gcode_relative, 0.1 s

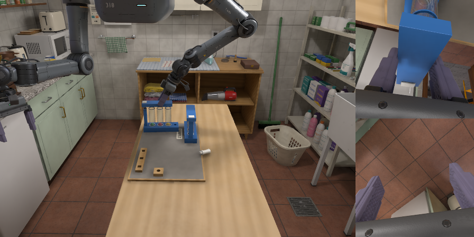R 475 -299 244, 8 12 -99, 94 -34 4, 94. L -50 91 176, 12 -48 -87, 97 23 0, 45. Base. Camera 1124 403 687, -88 -16 -45, -19 98 0

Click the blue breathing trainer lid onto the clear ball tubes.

T2 G91 G1 X0.5 Y0.2 Z-3.4 A0.0 B0.0 C0.0 S35.0
